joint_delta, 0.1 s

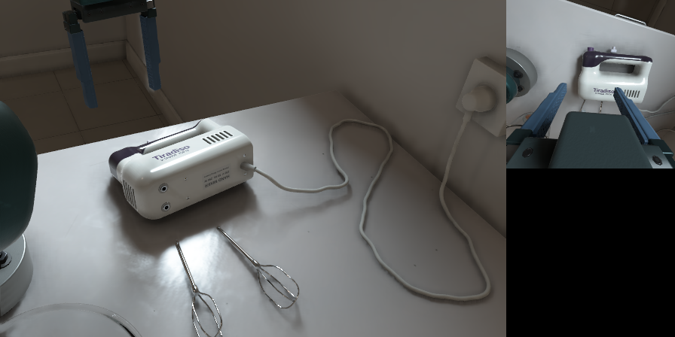R joints -40 12 95 -9 78 -57, 234 101 165, 3 -17 -99, 99 16 0, 80. Camera 85 -486 534, 40 65 -64, 88 -46 9

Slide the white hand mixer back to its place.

done
